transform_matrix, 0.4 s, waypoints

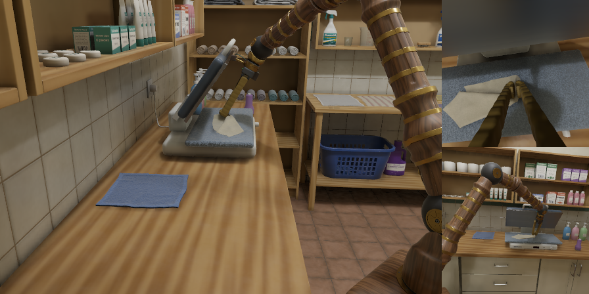R 984 -55 1026, 33 35 -88, 71 -70 -1, 2. Camera -241 1030 1415, 72 -62 -32, -65 -76 0
matrix: 0.617 0.713 0.333 0.984 0.621 -0.701 0.351 -0.055 0.484 -0.010 -0.875 1.026; gripper: 0.002

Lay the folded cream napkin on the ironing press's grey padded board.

matrix: 0.616 0.711 0.340 1.029 0.620 -0.704 0.348 -0.095 0.487 -0.003 -0.874 1.011; gripper: 0.005
